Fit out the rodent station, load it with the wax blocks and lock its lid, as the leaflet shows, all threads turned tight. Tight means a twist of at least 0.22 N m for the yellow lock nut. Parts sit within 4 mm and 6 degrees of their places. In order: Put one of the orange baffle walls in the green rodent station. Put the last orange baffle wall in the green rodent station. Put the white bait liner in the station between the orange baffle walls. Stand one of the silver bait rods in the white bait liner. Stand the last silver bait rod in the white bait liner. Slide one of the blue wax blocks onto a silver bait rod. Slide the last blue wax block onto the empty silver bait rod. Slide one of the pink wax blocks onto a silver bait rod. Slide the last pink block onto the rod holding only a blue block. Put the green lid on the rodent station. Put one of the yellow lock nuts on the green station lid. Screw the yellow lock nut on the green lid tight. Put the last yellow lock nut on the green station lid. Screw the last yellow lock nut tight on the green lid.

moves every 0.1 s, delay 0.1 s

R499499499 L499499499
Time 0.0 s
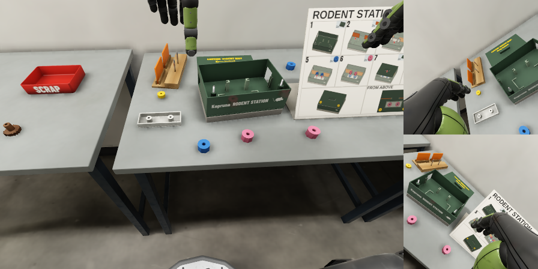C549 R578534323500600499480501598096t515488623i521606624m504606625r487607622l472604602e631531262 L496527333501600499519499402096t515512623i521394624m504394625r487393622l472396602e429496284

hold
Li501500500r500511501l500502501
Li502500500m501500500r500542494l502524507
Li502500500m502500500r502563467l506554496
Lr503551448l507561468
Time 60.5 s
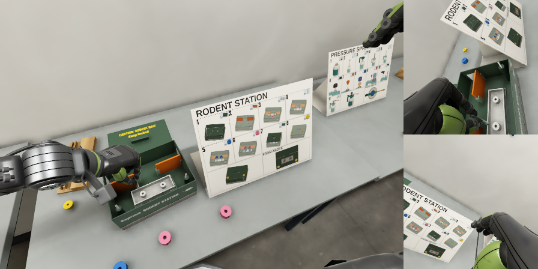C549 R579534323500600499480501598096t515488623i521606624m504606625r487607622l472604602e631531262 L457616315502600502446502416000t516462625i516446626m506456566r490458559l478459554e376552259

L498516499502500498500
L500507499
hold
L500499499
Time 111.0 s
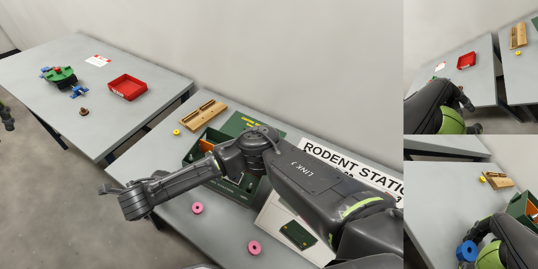C549 R469648318500600500521500598026t515525624i524566626m506566625r491540562l479539555e535582315 L402569316500600500485500401011t515471624i515435626m506456574r490460566l479461559e369541225

R501483500500502500500t502512497l500501498
R502474499500505500500t502513497r499500497l500501498
R504461499500512500500i498492498r499501498
R507451500500518500500m500496498l500501499e492481506
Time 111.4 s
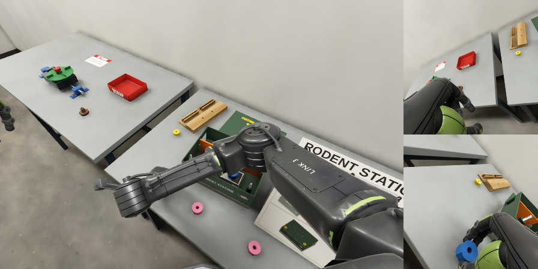C549 R469642318500600500525500597026t515525624i525566626m506565625r490540559l479540553e535580316 L402569316500600500485500401011t515471624i515435626m506456574r490460566l479461559e369541225

R512446502500521500500t502514496i498491497m500495498r500501499l500501499e490458513
R518446504500523500500t502515496r500501499e494437517
R528450507500526500500r500501499l500501499e503433515
R537457510500527500500r500501499e516441512
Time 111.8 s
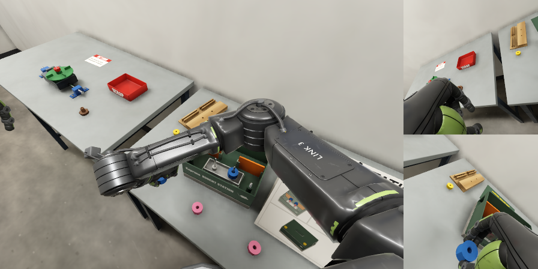C549 R474621319500600500551500586025t515525624i524566626m506565625r490541557l478541552e533564321 L402569316500600500485500401011t515471624i515435626m506456574r490460566l479461559e369541225

R543469515500526500500e524452508 Le500501500
R546481521500526500500e528457505
R545496525500525500500e528466503
R542510527500523500500e524477501
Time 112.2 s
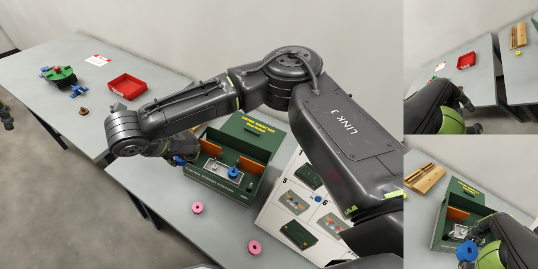C549 R490607326500600500580500560025t515525624i524566625m506565625r490542556l478542551e542541325 L402568316500600500485500401011t515471624i515435626m506456574r490460566l479461559e369541225

R540520525500520500500e523495502
R538526519500518500500e522504502
R530524511500512500500e514502501
R520519506500505500500e506501500
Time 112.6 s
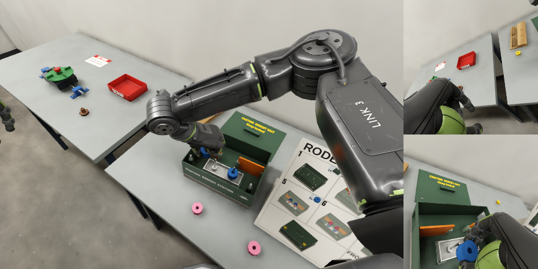C549 R507616336500600500594500533025t515525624i524566625m506565625r490542556l478542551e553538326 L402570316500600500485500401011t515471624i515435626m506456574r490460566l479461559e369541225

R510509502
hold
R500498499500500500500
hold
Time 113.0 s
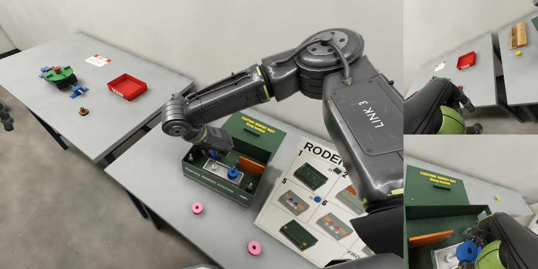C549 R512621338500600500596500529025t515525624i524566625m506565625r490542556l478542551e555538326 L402569316500600500485500401011t515471624i515435626m506456574r490460566l479461559e369541225

R501500499
R503505499501500500500t501515496i499490497r500501499
R504510499
R503512499
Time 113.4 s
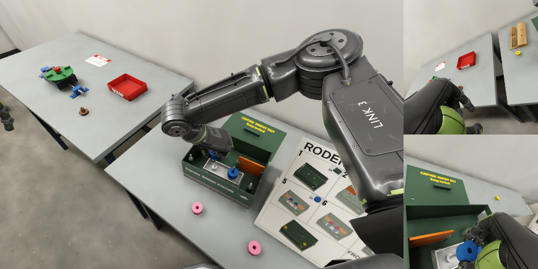C549 R512621338500600500596500528025t515525624i524566625m506565625r490542556l478542551e555538326 L402569316500600500485500401011t515471624i515435626m506456574r490460566l479461559e369541225

R502511500
hold
R501501499
hold
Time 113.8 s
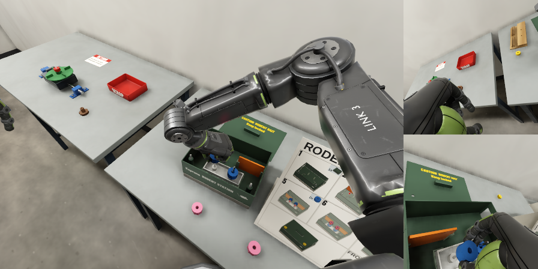C549 R513626338500600500596500528025t515525624i524566625m506565625r490543556l478542551e554541326 L402569316500600500485500401011t515471624i515435626m506456574r490460566l479461559e369541225

hold
hold
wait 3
R501506500
R501513500
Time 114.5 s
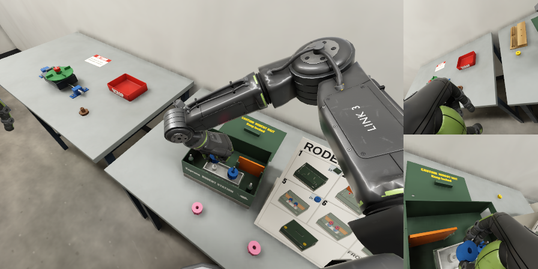C549 R513626338500600500596500528025t515525624i524566625m506565625r490543556l478542551e554541326 L402569316500600500485500401011t515471624i515435626m506456574r490460566l479461559e369541225

R501519499
R501520500
R501518499
R501513500
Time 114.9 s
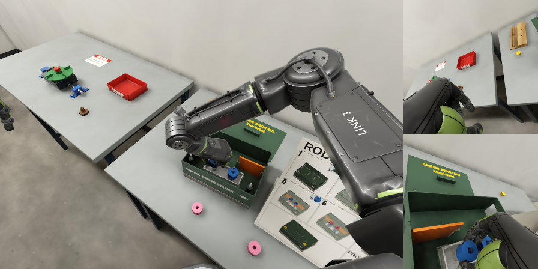C549 R513633338500600500596500528025t515525624i524566625m506565625r490543556l478542551e553546326 L402569316500600500485500401011t515471624i515435626m506456574r490460566l479461559e369541225

R502507499
hold
hold
hold
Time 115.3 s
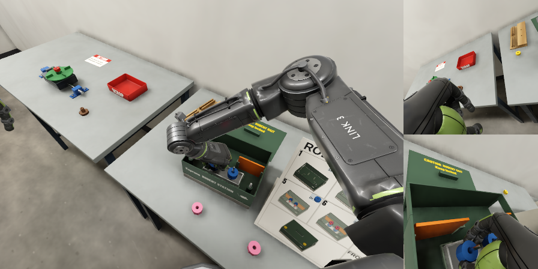C549 R513637338500600500596500528025t514525624i524566625m506565625r490543556l478542551e552549326 L402569316500600500485500401011t515471624i515435626m506456574r490460566l479461559e369541225

hold
Rt502514497m501496499
Rt501507499i499495499m500498500
Rt500499500i500501500m499500500
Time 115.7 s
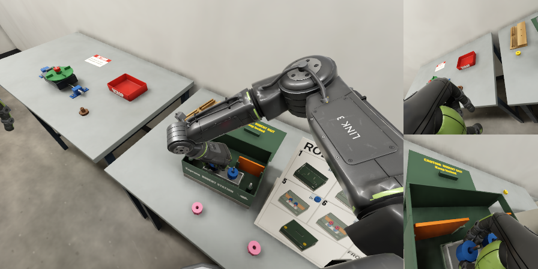C549 R513637338500600500596500528025t515525624i524566625m506565625r490543556l478542551e552549326 L402569316500600500485500401011t515471624i515435626m506456574r490460566l479461559e369541225

Rt500498500i500503500m499502500
Rt500496500i500504500m500505500
Rt500490500i500511500m501512500r500498502l500499502
Rt500492500r500499503l500499503
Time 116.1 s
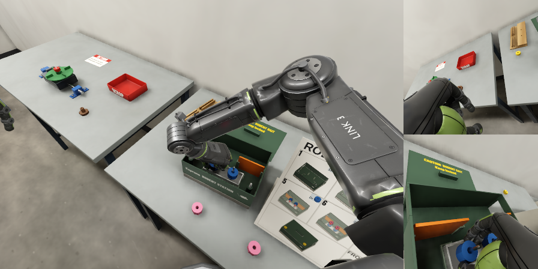C549 R513637338500600500596500528031t514522624i524569625m505568625r490543556l478542551e552549326 L402569316500600500485500401011t515471624i515435626m506456574r490460566l479461559e369541225

Rt501495500r500500505l501498506
Rr500499506l500499504
Rr500499503l500500503
Rr500500502l500500502
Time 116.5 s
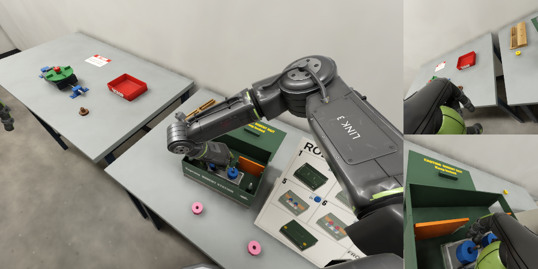C549 R513637338500600500596500528048t515515624i524579626m506578625r490542561l478540556e552549326 L402569316500600500485500401011t515471624i515435626m506456574r490460566l479461559e369541225

Rt500501500r500500502
hold
Rr500500502l501500501
R501498499r500500502
R501496499l500500501
R501494499r500499501l500499501
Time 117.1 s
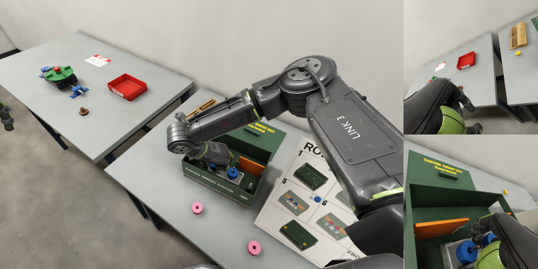C549 R513637338500600500596500528048t515516625i524579626m506578625r490541565l479540558e552549326 L402569316500600500485500401011t515471624i515435626m506456574r490460566l479461559e369541225

R501488499
R501480499
R501470499
R501463499
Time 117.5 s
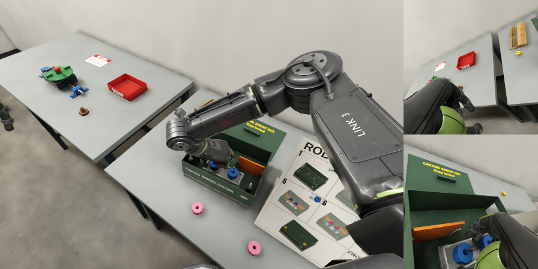C549 R513632338500600501596500528048t515516625i524579626m506578625r490540566l479539559e553546326 L402569316500600500485500401011t515471624i515435626m506456574r490460566l479461559e369541225

R499458494500495500500
R497456487500486499500
R494458477500478499500
R492464469500475500500e501469494
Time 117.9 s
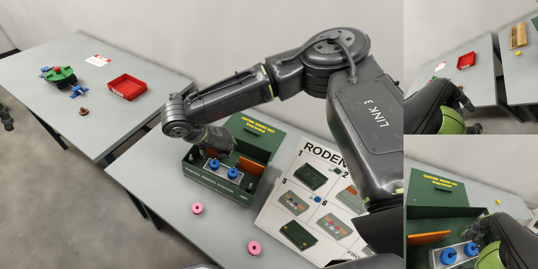C549 R512615336500600501593499537048t515516625i524579626m506578625r490540566l479539559e557535325 L402569316500600500485500401011t515471624i515435626m506456574r490460566l479461559e369541225

R489475463500474500500e491466492
R486486460499473500500e483472492
R485496462499474500500e481486495
R485503468499477500500e483503500
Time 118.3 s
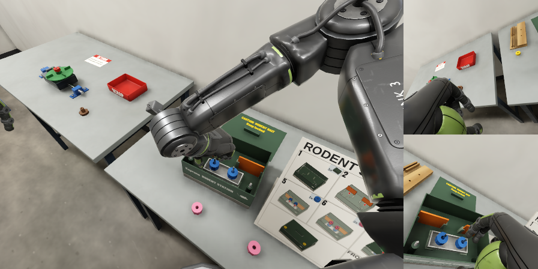C549 R507604321500600501572499570048t515516625i524579626m506578625r490540566l479539559e554522323 L402569316500600500485500401011t515471624i515435626m506456574r490460566l479461559e369541225

R487513475500478500500e484514503
R490523482500478500500
R494533488500477499500
R496542491500474499500e499540509
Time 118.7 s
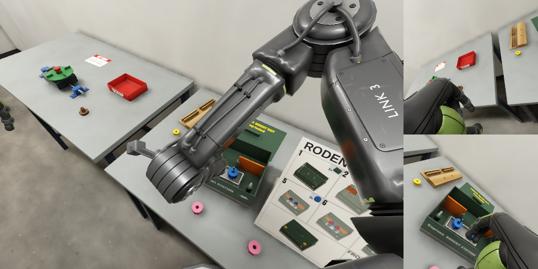C549 R501609310500600501544500590048t515516625i524579626m506578625r490540566l479539559e547526323 L402569316500600500485500401011t515471624i515435626m506456574r490460566l479461559e369541225

R498547494500474500500e511555510
R500548497500475500500e521558507 Le500500501
R502541499500480500500e522550502
R502531499500487500500e518538499
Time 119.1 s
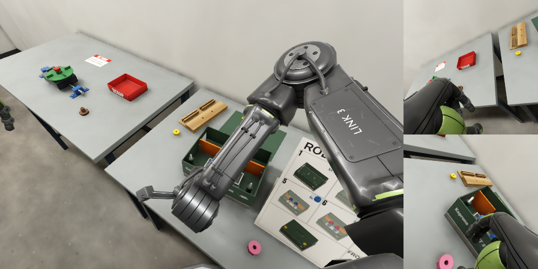C549 R500629307500600500508500600048t515516625i524579626m506578625r490540566l479539559e550546326 L402569316500600500485500401011t515471624i515435626m506456574r490460566l479461559e369541225

R502518500500493500500e511522498
hold
R501500500
hold
